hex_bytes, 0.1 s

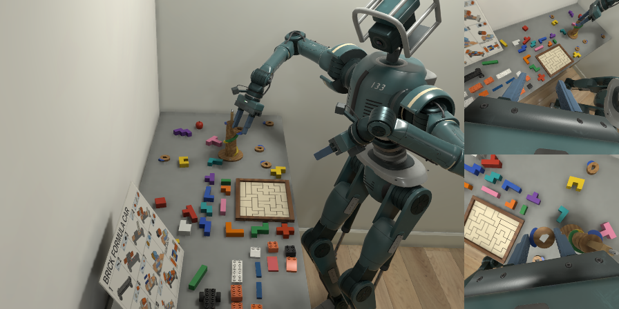R 61 957 1856, -34 90 -27, -61 0 79, 48. L 289 741 1312, -50 71 50, 71 0 70, 62. Base. Camera 1135, 2 50 87, 100 -3 0

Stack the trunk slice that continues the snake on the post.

80282E7D079A8068CEA6480080080080080080070C800800800
